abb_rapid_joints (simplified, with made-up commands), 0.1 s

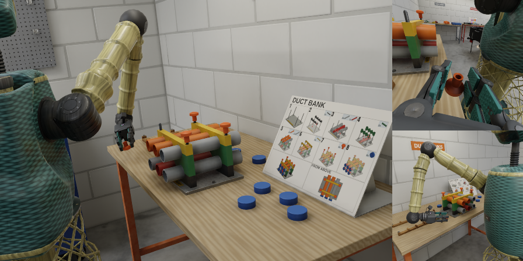R joints 129 16 13 118 -21 -94 27, 417 -263 94, -94 -23 -25, -18 96 -21, 36. Torso joints 566. Base. Camera -1107 -723 526, 96 9 -25, 7 -99 -10
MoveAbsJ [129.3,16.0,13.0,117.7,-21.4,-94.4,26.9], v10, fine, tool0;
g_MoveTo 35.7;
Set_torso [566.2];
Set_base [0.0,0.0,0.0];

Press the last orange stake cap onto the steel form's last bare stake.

MoveAbsJ [131.3,10.8,8.0,119.1,-21.0,-94.8,36.2], v300, fine, tool0;
g_MoveTo 26.9;
